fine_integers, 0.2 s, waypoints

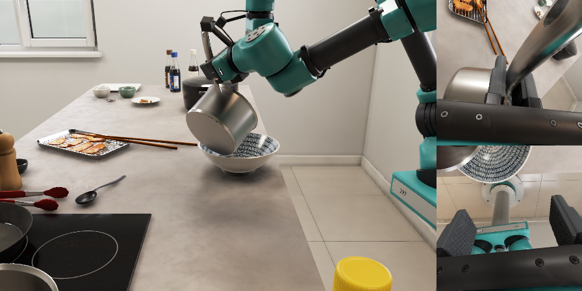R 619 -198 298, 0 0 -100, 0 -100 0, 94. L 762 -94 293, 49 -81 -32, -70 -59 41, 12. Camera 894 869 445, -15 -93 -34, -99 16 0
61872,-19769,29771,-31413,-4,5,9400,76156,-9407,29280,19776,-5861,11011,1163

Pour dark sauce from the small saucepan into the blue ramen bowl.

61856,-19772,29765,-31413,-2,5,9400,75242,-10070,29280,19857,-6225,11357,47
